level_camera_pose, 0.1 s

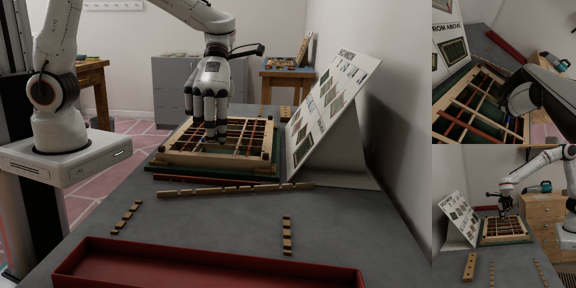R 6 261 794, -1 100 -5, -18 -5 -98, 8, tips 21 52 177, 34 81 178, 9 81 178, -14 57 94, -30 55 85. Camera 314, 0 34 94, 100 0 0
R502565449499600495482495402008t500500500i500500500m500500500r500500500l500500500

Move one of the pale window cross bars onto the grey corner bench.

R502568448499600495482495402008i500501500m500499500
